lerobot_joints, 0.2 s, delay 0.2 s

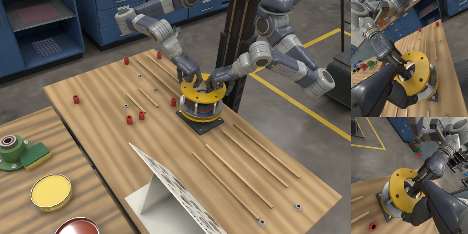R joints 22 75 -75 92 99 -77 -39, 394 43 178, -1 0 -100, -28 96 0, 44, tips 15 17 124, 24 76 125, 6 77 125, -11 43 56, -22 42 51. L joints 72 64 -72 120 94 -85 -30, 357 171 178, 0 0 -100, -28 96 0, 44, tips 15 -18 124, 24 -77 125, 6 -77 126, -10 -43 56, -22 -41 51. Torso joints 621. Base. Camera 1191 560 896, -58 -42 -70, -61 79 4
{"right_j1.pos": 21.8, "right_j2.pos": 75.5, "right_j3.pos": -74.6, "right_j4.pos": 92.5, "right_j5.pos": 99.0, "right_j6.pos": -76.6, "right_j7.pos": -38.8, "right_grip.pos": 46, "right_thumb_x.pos": 14.7, "right_thumb_y.pos": 17.4, "right_thumb_z.pos": 124.3, "right_index_x.pos": 23.7, "right_index_y.pos": 76.4, "right_index_z.pos": 125.3, "right_middle_x.pos": 6.3, "right_middle_y.pos": 76.6, "right_middle_z.pos": 125.2, "right_ring_x.pos": -10.5, "right_ring_y.pos": 42.8, "right_ring_z.pos": 56.1, "right_little_x.pos": -22.1, "right_little_y.pos": 42.1, "right_little_z.pos": 50.8, "left_j1.pos": 71.5, "left_j2.pos": 63.7, "left_j3.pos": -72.1, "left_j4.pos": 119.6, "left_j5.pos": 93.5, "left_j6.pos": -85.4, "left_j7.pos": -29.8, "left_grip.pos": 46, "left_thumb_x.pos": 15.2, "left_thumb_y.pos": -17.8, "left_thumb_z.pos": 124.3, "left_index_x.pos": 23.7, "left_index_y.pos": -76.9, "left_index_z.pos": 125.4, "left_middle_x.pos": 6.5, "left_middle_y.pos": -77.4, "left_middle_z.pos": 125.7, "left_ring_x.pos": -10.0, "left_ring_y.pos": -43.2, "left_ring_z.pos": 55.8, "left_little_x.pos": -21.8, "left_little_y.pos": -41.4, "left_little_z.pos": 51.3, "t1.pos": 621.4, "forward.pos": 0.0, "left.pos": 0.0, "turn_left.pos": 0.0}

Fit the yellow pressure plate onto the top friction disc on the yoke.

{"right_j1.pos": 22.3, "right_j2.pos": 73.0, "right_j3.pos": -76.2, "right_j4.pos": 92.6, "right_j5.pos": 96.9, "right_j6.pos": -75.4, "right_j7.pos": -40.1, "right_grip.pos": 30, "right_thumb_x.pos": 16.7, "right_thumb_y.pos": 43.7, "right_thumb_z.pos": 118.0, "right_index_x.pos": 22.5, "right_index_y.pos": 61.3, "right_index_z.pos": 123.1, "right_middle_x.pos": 5.6, "right_middle_y.pos": 62.3, "right_middle_z.pos": 120.9, "right_ring_x.pos": -10.7, "right_ring_y.pos": 43.0, "right_ring_z.pos": 56.0, "right_little_x.pos": -21.5, "right_little_y.pos": 41.3, "right_little_z.pos": 51.5, "left_j1.pos": 73.2, "left_j2.pos": 60.6, "left_j3.pos": -75.4, "left_j4.pos": 119.3, "left_j5.pos": 90.8, "left_j6.pos": -84.7, "left_j7.pos": -32.2, "left_grip.pos": 31, "left_thumb_x.pos": 17.7, "left_thumb_y.pos": -44.6, "left_thumb_z.pos": 118.1, "left_index_x.pos": 22.6, "left_index_y.pos": -63.2, "left_index_z.pos": 123.0, "left_middle_x.pos": 5.7, "left_middle_y.pos": -61.6, "left_middle_z.pos": 121.1, "left_ring_x.pos": -10.2, "left_ring_y.pos": -43.5, "left_ring_z.pos": 55.5, "left_little_x.pos": -21.1, "left_little_y.pos": -40.5, "left_little_z.pos": 52.1, "t1.pos": 621.9, "forward.pos": -0.1, "left.pos": 0.2, "turn_left.pos": 0.0}
